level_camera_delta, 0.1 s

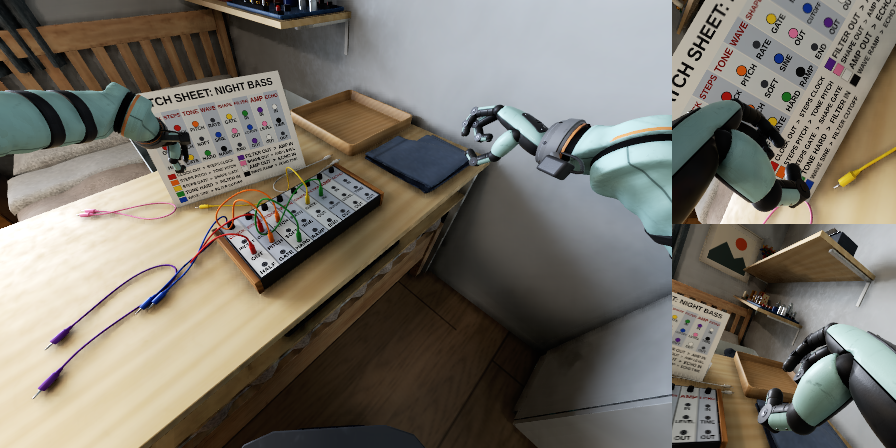R 218 222 383, -54 73 42, -9 -55 83, 13, tips 14 22 91, 14 57 91, 5 37 62. L -374 369 523, -4 100 -1, 19 -1 -98, 12, tips 15 -22 91, 14 -57 91, 5 -37 62. Base. Head -3 38. Camera 1319, 1 74 67, 100 -1 0

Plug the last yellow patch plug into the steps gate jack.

R500500500500500500501t500500499i500500500m500500500 L490544503499520516500t501500500i501500500m500500500 B500500500 E500500
